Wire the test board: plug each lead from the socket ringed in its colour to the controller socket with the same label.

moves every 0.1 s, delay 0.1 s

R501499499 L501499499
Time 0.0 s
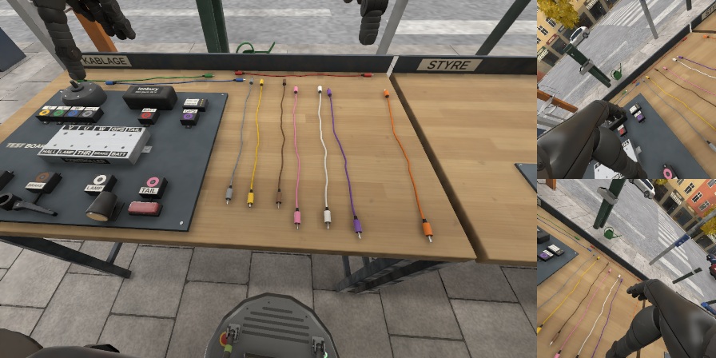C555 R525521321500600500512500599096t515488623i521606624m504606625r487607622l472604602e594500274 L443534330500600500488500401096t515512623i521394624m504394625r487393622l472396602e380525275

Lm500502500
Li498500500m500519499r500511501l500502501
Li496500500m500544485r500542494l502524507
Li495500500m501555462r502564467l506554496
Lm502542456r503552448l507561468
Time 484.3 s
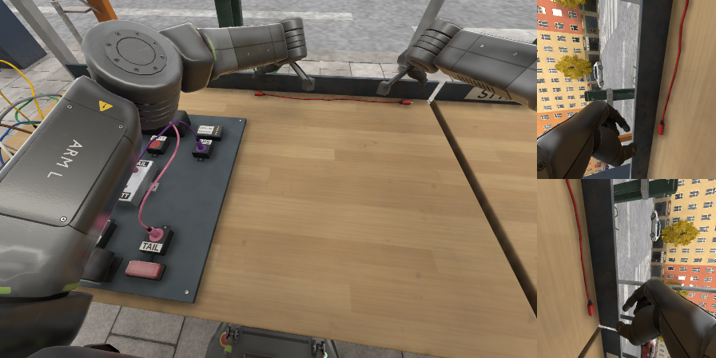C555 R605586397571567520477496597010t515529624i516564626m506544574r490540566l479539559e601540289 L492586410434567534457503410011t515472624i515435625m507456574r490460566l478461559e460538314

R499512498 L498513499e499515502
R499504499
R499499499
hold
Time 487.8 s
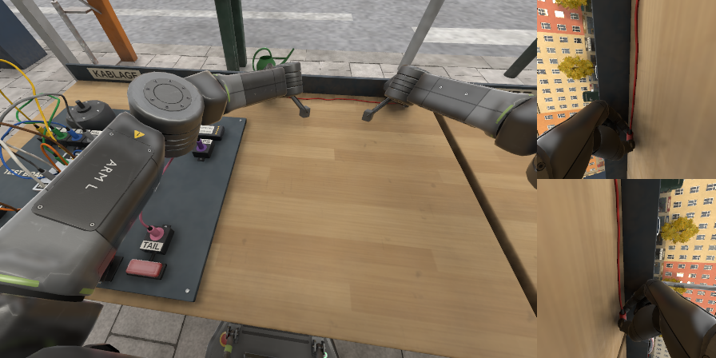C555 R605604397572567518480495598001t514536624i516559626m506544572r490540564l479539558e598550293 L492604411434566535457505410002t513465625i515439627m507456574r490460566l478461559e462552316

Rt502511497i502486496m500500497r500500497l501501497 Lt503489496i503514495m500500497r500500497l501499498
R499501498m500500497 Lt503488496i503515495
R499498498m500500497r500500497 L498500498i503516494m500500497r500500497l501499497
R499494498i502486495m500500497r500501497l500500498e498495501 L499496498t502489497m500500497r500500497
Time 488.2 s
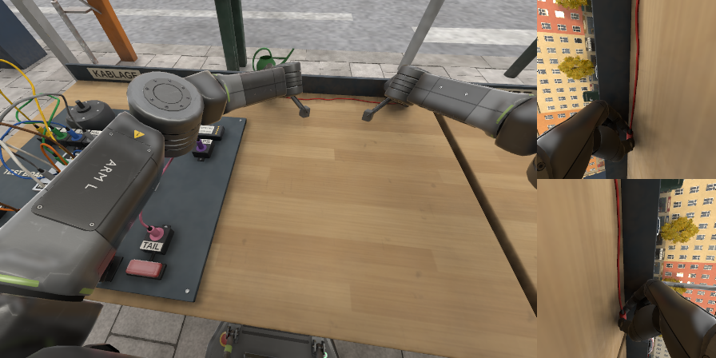C555 R605604397572567518480495598001t514536624i516559626m506544569r490540561l479540555e598550292 L492604411434566536457505410000t514463624i516440626m507456571r490460563l479460557e462552316

R498489499500500499500e498492501 L500491498i502515495m500500497l500500498
R497484499t502510497i502489496m500500497r500501497l500500498 L500486497t502488496i502513496m500500497r500500497l500500498
R497489498500500500500t502507498i501494498m500500497l500501499 L499489497t502490497i501508498m500500497l500500498
Rt502506498i501496498m500500499r499502499 Lt502493498i501505499m500500497r500499497l500499498
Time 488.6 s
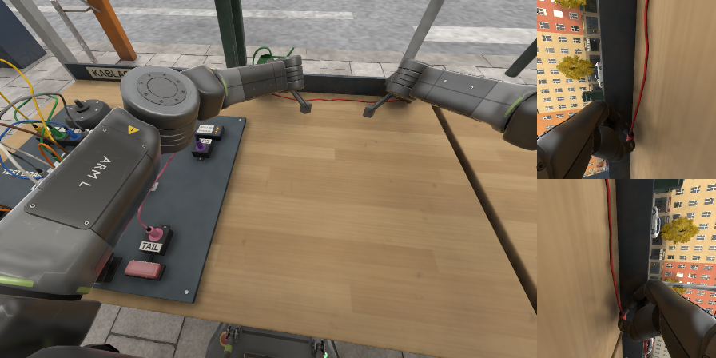C555 R605600396573566518480496598001t513534625i516557626m506544565r490541557l479540552e598547291 L492600410434567535457504410001t514465625i516442626m507456568r490460560l479460555e461550315

Rt502507498r499501501l500501501 Lt502492498r500499499
Rm500500502
Rr500500502 Li501507498m500500501
hold
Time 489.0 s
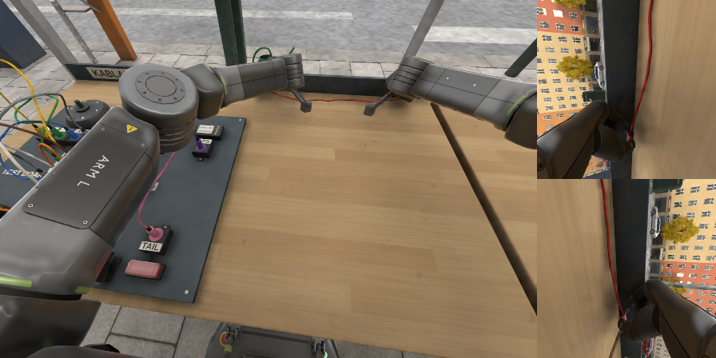C555 R605600396572567518480496598002t514534624i516558625m507544566r490542558l478541553e598546291 L492600410434567535457504410001t514465625i516441626m507456565r490459559l478459553e461549315

R498497498t502508498i501493498 L499497498t502492497i501508497l500500501
R498487499499501501500t502509498i501492498m500500499r500500499 L500487499499498499500t502490497i501509497m500500499r500499500l501500500
R499475500499503503500l500500499 L500475499498497498500i501509497r500499499l500500499e507498498
R498463500498505505500i501491498m500500498r500501498 L500464499497495496500m500500498e509496497
R497457498497506506500 L499459498496494495500r499499498e513494496
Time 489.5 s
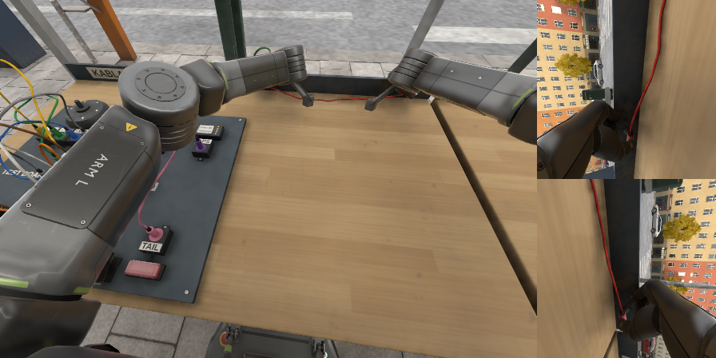C555 R604595396571568516482497598001t514535624i516558626m507544565r490542558l478541553e598544291 L493595410434568532459503409001t514465624i516442626m507456566r490458559l479459553e462548315

R494455495497508508500 L498455495495492492500e515489496
R493454492497511511500 L496454491494490490500
R490454487498513515500 L492455485495487486500
R487456481500515518500 L490457480495484483500
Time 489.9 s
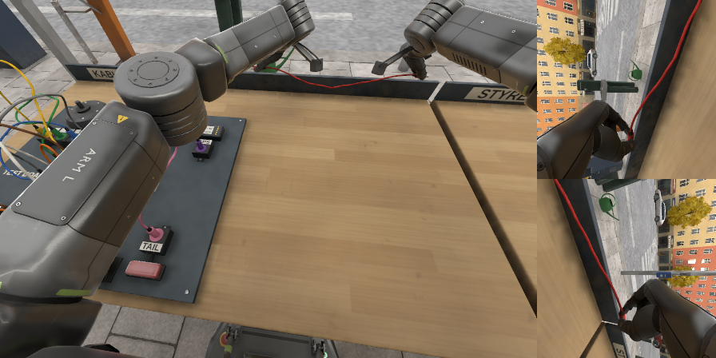C555 R603578395564577505494499600001t514535625i516558626m507544564r490543557l478541552e595536292 L493578409439577520469501405001t514465625i516442626m507456564r490457557l478459552e466543314

R484458476501517520500 L487458476496482480500t502489497i502510497m500499499l500499499
R482460473502518522500 L487460472497482478500t502487496i502511496
R480461470504519523500t502510497i501491497m500501499r500500499l501500499e509479487 L485461467499482477500t502485496i502513496e455479501
R477462467506518523500t502512496i501489496 L484462464500482476500t502484495i502515495r500500499e450479498
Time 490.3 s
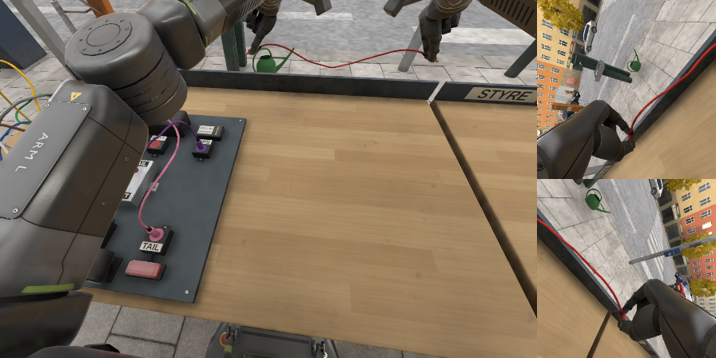C555 R596562386540592494517500599001t514535625i516558626m507544564r490543557l478541552e595528290 L490562399460591504493501400001t514465625i516442626m507455564r489457557l478458551e457533314

R474463463507516522500t503514495i502488495l500501499 L484464460501484476500t503482494i502516494m500500499
R471465460508513523500t503515495i503486495 L485466458502487476500t503481493i503518493
R467469458509509523500t503517494i503485494 L487469455503490475500
R464472457510505523500t503518493i503483493 L489472453503494475500
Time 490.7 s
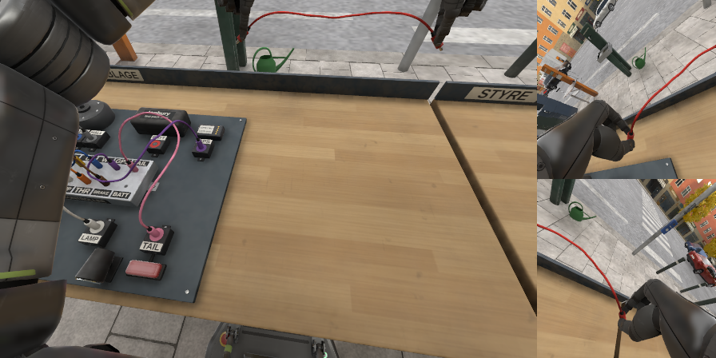C555 R585547372507600498539499592001t514535624i516558626m507545563r490543556l478542551e604521281 L485547384492600500515501401001t513464625i516442626m507455563r490457556l478458551e434527312

R460476457510501523500e527502473 L492477452503499475500e448510487
R457480458510497523500e525505474 L496481452504503475500e452513486
R452484460509494523500t504517494e521509479 L501485453503506475500e458517486
R450487463509491522500e517512484 L506488455502509476500e466522488
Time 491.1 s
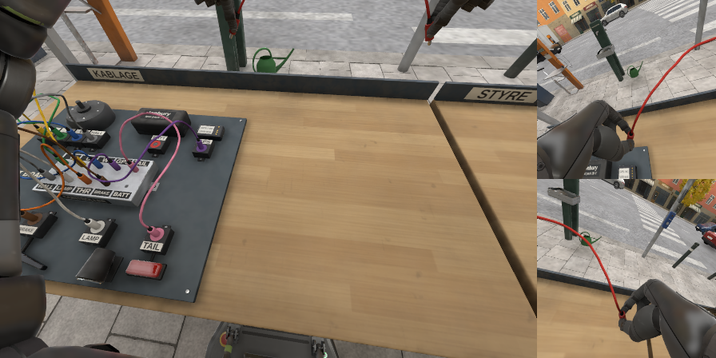C555 R568537355475596512542499591000t513536624i518557625m507545563r490543556l478542551e616522270 L484537365527596507519501402000t512463624i517442626m507455563r490457556l478458551e413530307

R449490467508488522500e513513489 L512491459501512478500t505482493r500499500e474525491
R450494471506486520500e510514494 L515494463501513479500e479527493
R456496476504487517500t506517494i501484494e505512499 L515496469500512482500
R464497481503490514500e503509500 L511497475500510486500
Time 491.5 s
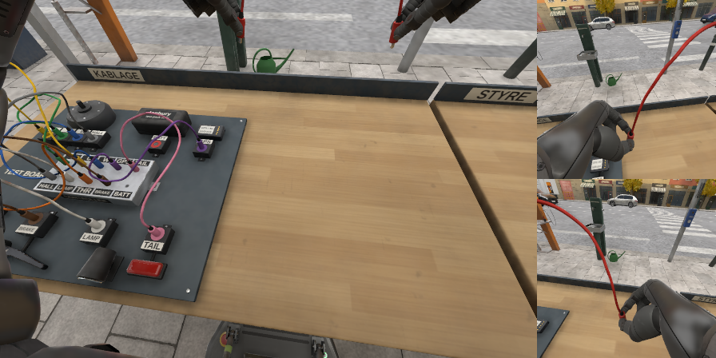C555 R547532342446583516528500596000t513536624i518557625m507545563r490543556l478542551e622527265 L489533349556583503505501400000t513463624i517442626m507455563r490457556l478458551e401540303

R479497489502494509500 L507497485500506492500
Rt505515495i502486495m500500499r500501499 Lt505487496i501513496
Rt504510497i501491497 L501499498499501499500t505491497i500508497
Rt503508498i500493498
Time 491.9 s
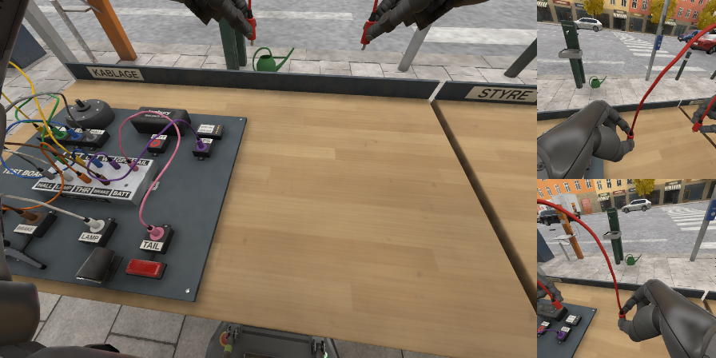C555 R537531336434574513519500598001t514536624i517558626m507545563r490543556l478542551e623529264 L492531341567574498496501400000t513464624i517442626m507455563r490457556l478458551e398544301

Rm500500501
Rr500500501 Lt502490497m499500501
L500499499
R500500499 L501500499
